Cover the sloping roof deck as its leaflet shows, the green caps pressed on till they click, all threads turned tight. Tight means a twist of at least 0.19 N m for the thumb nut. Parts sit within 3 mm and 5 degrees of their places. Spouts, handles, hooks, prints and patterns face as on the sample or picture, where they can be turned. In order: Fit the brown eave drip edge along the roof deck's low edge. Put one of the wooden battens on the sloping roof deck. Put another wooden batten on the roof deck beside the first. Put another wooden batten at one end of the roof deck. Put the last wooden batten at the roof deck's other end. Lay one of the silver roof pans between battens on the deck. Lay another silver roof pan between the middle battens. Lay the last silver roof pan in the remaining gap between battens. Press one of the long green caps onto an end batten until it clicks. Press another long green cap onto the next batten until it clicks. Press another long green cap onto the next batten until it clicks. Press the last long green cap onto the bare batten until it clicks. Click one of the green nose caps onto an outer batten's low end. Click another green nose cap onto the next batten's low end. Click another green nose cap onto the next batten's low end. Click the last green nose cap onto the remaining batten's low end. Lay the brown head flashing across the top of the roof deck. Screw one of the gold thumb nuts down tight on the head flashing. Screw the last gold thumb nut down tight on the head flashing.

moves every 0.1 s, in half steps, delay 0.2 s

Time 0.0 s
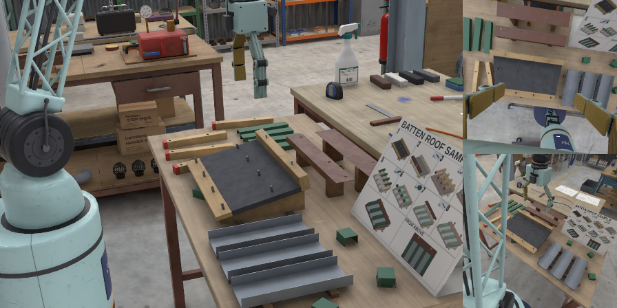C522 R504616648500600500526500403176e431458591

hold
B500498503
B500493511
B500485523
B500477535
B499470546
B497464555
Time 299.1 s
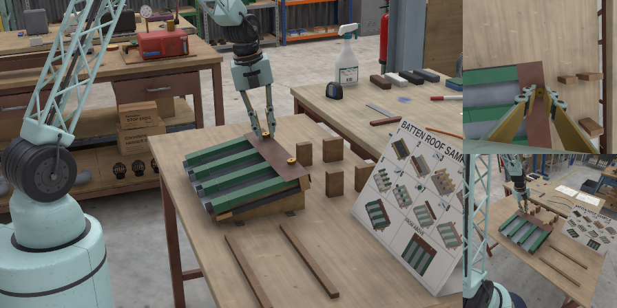C522 R516668702517598505598483494023e439502642

R499500498515580505500
R499500498514580503500
R499500498512580504500
R500500500513580506500
R499500498513580506500
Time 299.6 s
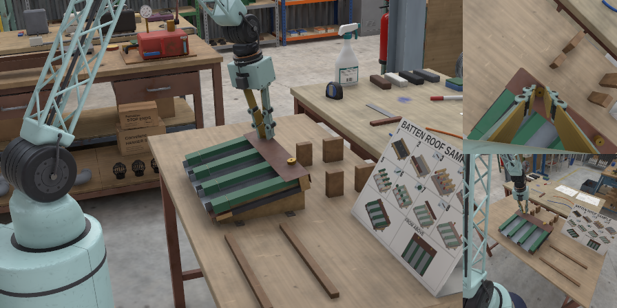C522 R516668702517598505562493422023e439502642

R499500498515582505500
R499500498514582503500
R499500498514580503500
R500500500513580506500
R500500500513580506500
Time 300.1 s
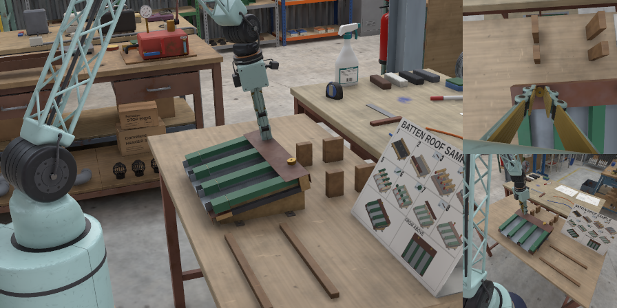C522 R516668702518598505492506400023e439502642

R500500500515580505500
R499500498513580501500
R499500498514580503500
R500500500515580505500
R500500500515580505500
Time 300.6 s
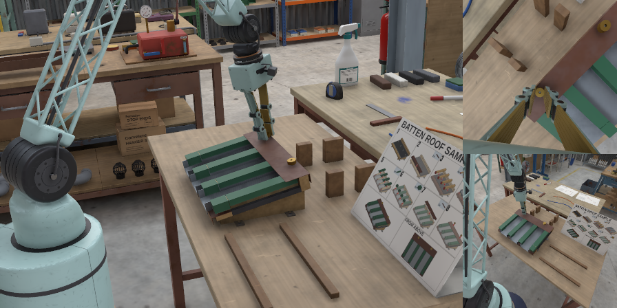C522 R516668702517598504427516434023e439502642

R500500500515580505500
R500500500512580504500
R500500500514580503500
R500500500514580503500
R500500500514574503500
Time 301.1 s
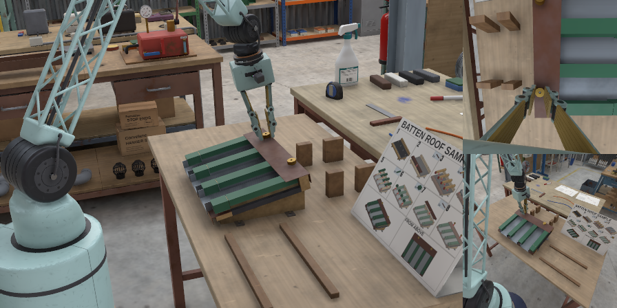C522 R516668702517598504402517503023e439502642

R500500500509554503500
R500500500507534503510
R500500500504522502508
R500500500503514501500
hold
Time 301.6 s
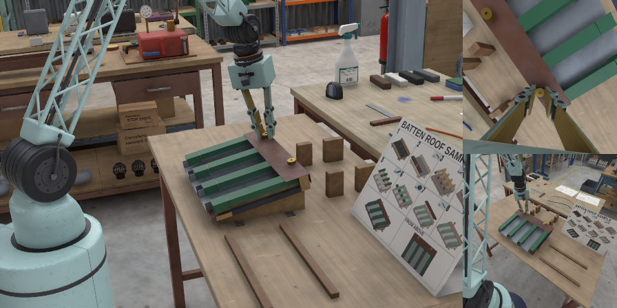C522 R516668702517598505413513547023e439502642

hold
hold
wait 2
R500500500497480499500
R500500500492456498500
R500500500489436498500
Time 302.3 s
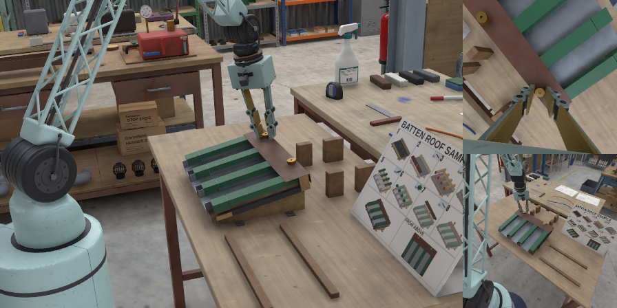C522 R516668702517598505414512550031e439502642

R500500500488426496500
R500500500487420494500
R500500500485420495500
R500500500486420497500
R500500500486420497500
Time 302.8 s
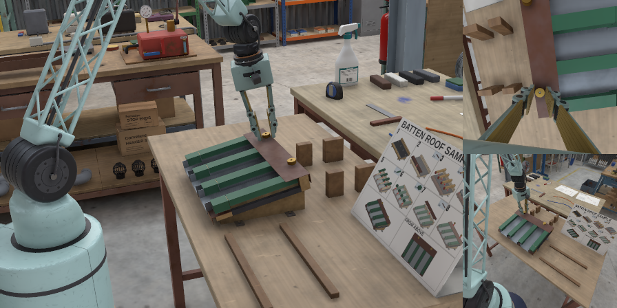C522 R516668702517598505402517494031e439502642

R500498500486420497500
R500500500485420495500
R500500500485418495500
R500500500486418497500
R500500500486420497500
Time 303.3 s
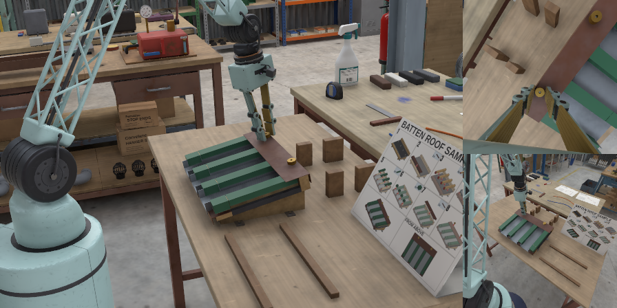C522 R516668702517598504439514422031e439502642

R500500500488420496500
R500500500488420496500
R502500499486420497500
R500500500488430496500
R500500500491444497500
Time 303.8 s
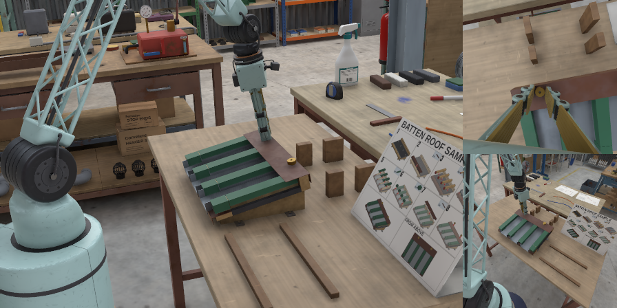C522 R516668702517598505502505400031e439502642

R500500500493466497500
R500500500497486499500
hold
R500500500500502500483
hold
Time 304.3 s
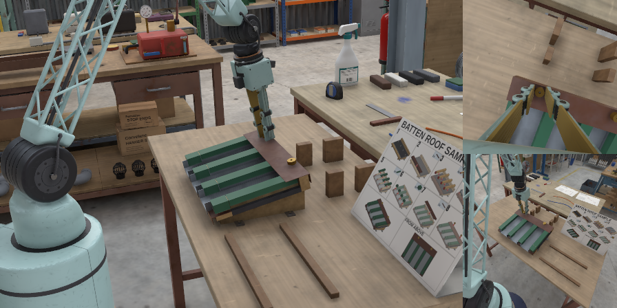C522 R516668702517598505544497410031e439502642

hold
hold
hold
R500498500503512501500
R500498500506534501500
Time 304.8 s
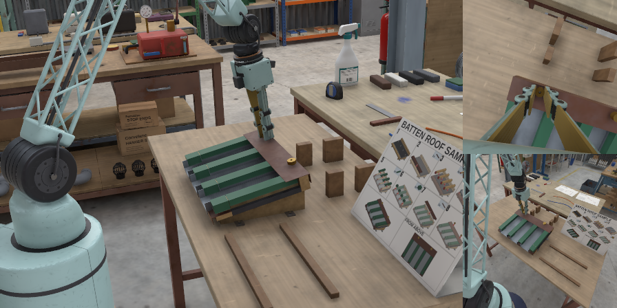C522 R516668702517598504543497410023e439502642

R500498500509556503500
R500498500514572503500
R500498500514578503500
R500498500514580503500
R500498500515582505500
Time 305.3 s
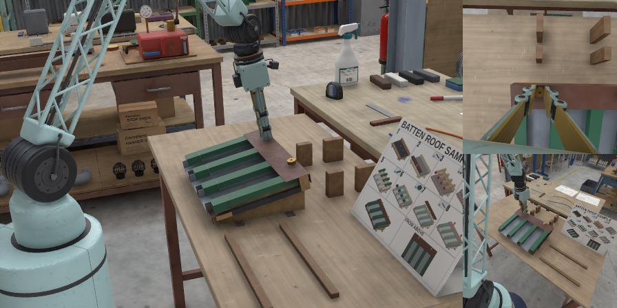C522 R516668702517598504500505400023e439502643

R500498500515584505500
R499498498515582505500
R499498498515582505500
R499498498514582503500
R499498498514582503500
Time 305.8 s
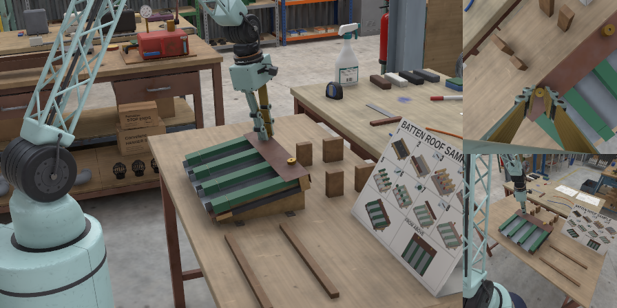C522 R516668702517598505437514424023e439502642

R499498498514582503500
R499498498515582505500
R499498498515582505500
R499498498512572504500
R499498498509556503500
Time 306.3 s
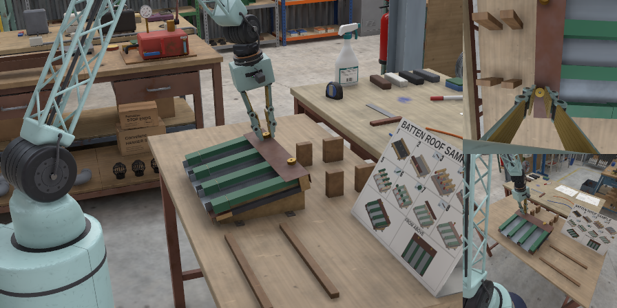C522 R516668702517598505402517499023e439502642

R499498498507536503500
R500498500503516501500
hold
hold
R500498500503514501500
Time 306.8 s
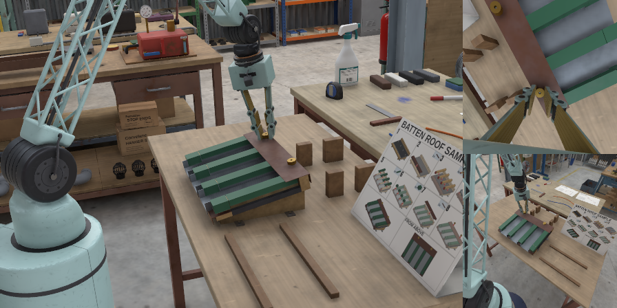C522 R516668702517598505407514534023e439502642

R500498500506526501500
R500498500503522501500
hold
R500498500500502500500
hold
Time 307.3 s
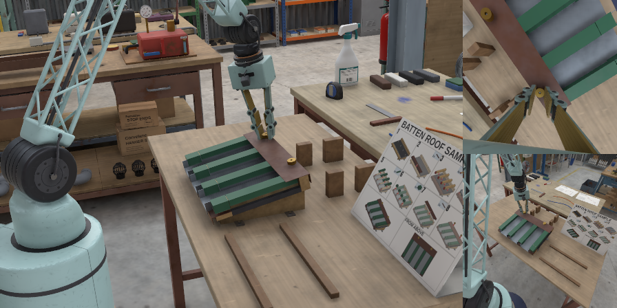C522 R516668702517598505412513545023e439502642

R500498500502500499514
R500498500500500500500
hold
hold
R500496500
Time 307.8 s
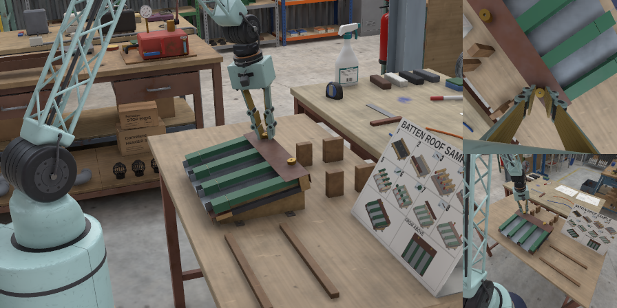C522 R516668702517598505412513546036e439502642

R497478499
R492456498500500500532
R491438497
R494430499
R496416498
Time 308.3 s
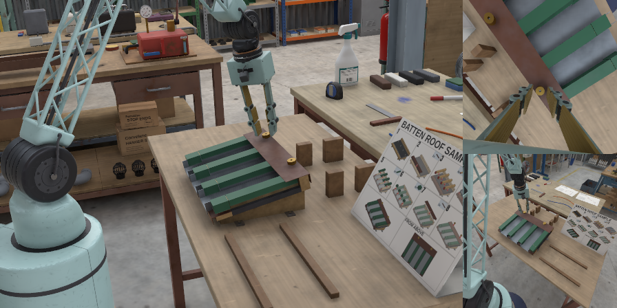C522 R515663702517598505412513546046e436500640

R497410499
R497426499
R500450500
R500478500
hold
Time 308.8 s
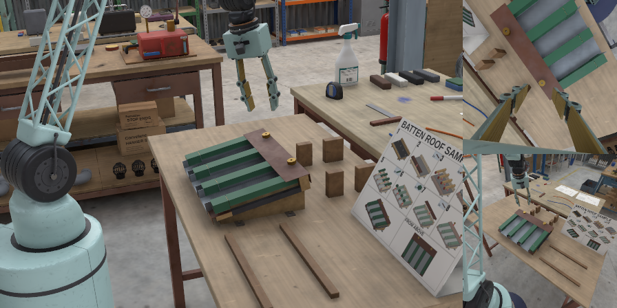C522 R514641701517598505412513546069e426492631

R500502500
hold
hold
hold
hold
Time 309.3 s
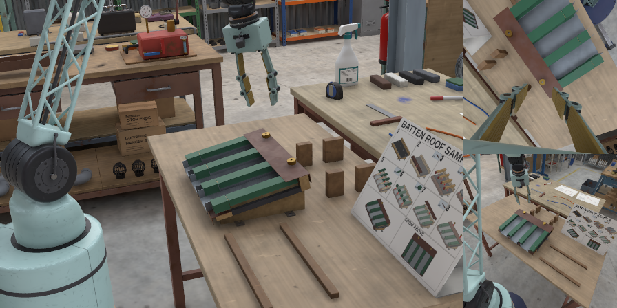C522 R514639701517598505412513546069e426492631

hold
hold
hold
hold
hold
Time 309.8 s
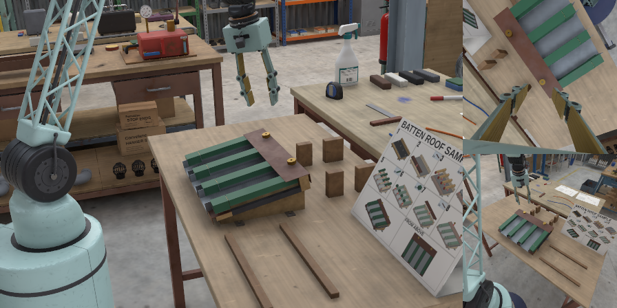C522 R514639701517598505412513546069e426492631

done
